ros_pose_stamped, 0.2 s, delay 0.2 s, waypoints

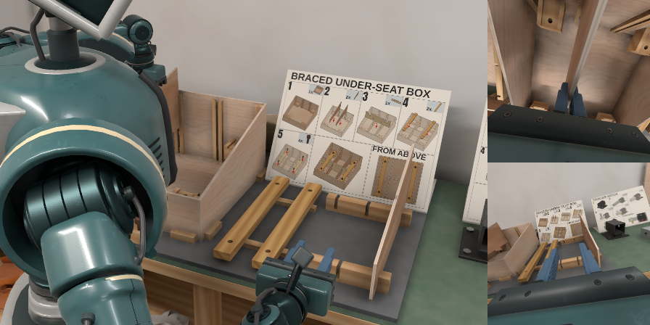R 384 -29 181, 58 82 0, 82 -58 0, 40. L 141 609 205, 4 5 -100, 82 -57 0, 6. Base. Camera 114 -761 723, 18 88 -44, 98 -20 1
right_pose: {position: {x: 0.3840, y: -0.0290, z: 0.1812}, orientation: {x: -0.630, y: -0.324, z: -0.626, w: 0.325}}
right_gripper: {position: 0.0396}
left_pose: {position: {x: 0.1406, y: 0.6095, z: 0.2054}, orientation: {x: -0.887, y: -0.461, z: -0.030, w: 0.013}}
left_gripper: {position: 0.0056}
base: {forward: 0.0000, left: 0.0000, turn_left: 0.000}

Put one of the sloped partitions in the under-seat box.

right_pose: {position: {x: 0.3840, y: -0.0289, z: 0.1812}, orientation: {x: -0.627, y: -0.327, z: -0.628, w: 0.325}}
left_pose: {position: {x: 0.1418, y: 0.6113, z: 0.2018}, orientation: {x: -0.887, y: -0.461, z: -0.026, w: 0.010}}
left_gripper: {position: 0.0000}
base: {forward: 0.0000, left: 0.0002, turn_left: 0.000}
